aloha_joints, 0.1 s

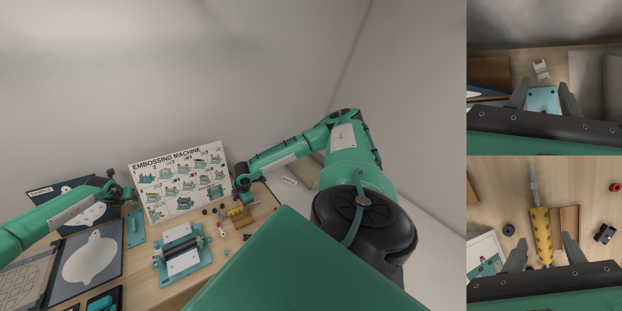R joints 77 73 -115 119 66 -60 -21, 403 -386 72, 0 0 -100, -96 27 0, 57. L joints 79 5 -112 51 -92 45 20, 774 -11 82, 31 -19 -93, -53 -85 0, 47. Torso joints 773. Base. Camera 117 -61 752, 54 -52 -66, -69 -73 0
[1.378, 0.082, -1.947, 0.888, -1.610, 0.791, 0.342, 0.43, 1.342, 1.281, -2.009, 2.085, 1.147, -1.048, -0.360, 0.51, 0.773, 0.000, 0.000, 0.000]

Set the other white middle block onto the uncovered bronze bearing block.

[1.341, 0.048, -1.934, 0.804, -1.594, 0.778, 0.288, 0.43, 1.342, 1.281, -2.009, 2.085, 1.147, -1.048, -0.360, 0.51, 0.773, 0.000, 0.000, 0.000]
